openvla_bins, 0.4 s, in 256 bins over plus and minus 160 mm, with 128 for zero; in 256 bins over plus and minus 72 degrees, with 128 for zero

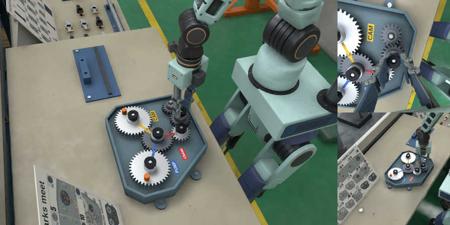R 39 -16 980, -7 65 76, 71 -50 49, 31. Base. Camera 828, 7 -65 -75

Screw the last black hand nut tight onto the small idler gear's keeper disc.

128 128 128 128 128 128 85 128 128 128
